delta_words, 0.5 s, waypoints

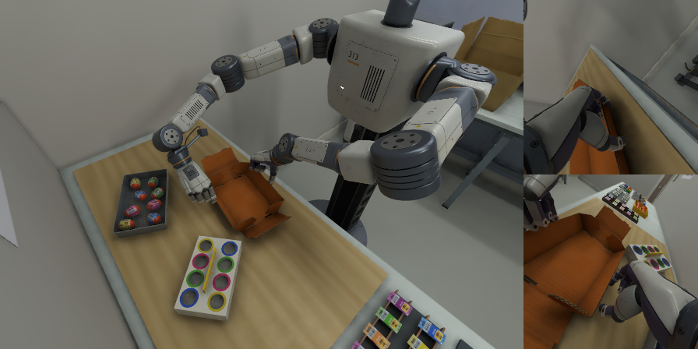R -168 636 522, 11 99 8, 63 0 -77, 25, tips 15 19 125, 16 75 125, 6 43 74, -10 40 66, -21 39 60. L 13 636 612, -20 97 -13, 55 0 -83, 46, tips 16 -5 124, 15 -88 125, 6 -44 72, -10 -41 63, -22 -40 57. Base. Camera 688, 1 71 70, 100 -2 0

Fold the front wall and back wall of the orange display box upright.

R left 16 down 6 near 14 tipnear 2 cw 3 tipleft 3 close 9t500505500i499493501m500500499r500501500l500500500 L right 16 up 18 away 12 tipaway 1 ccw 1 tipright 1 open 2t498501500i499498500m500500502r500500502l501501502 B500501500
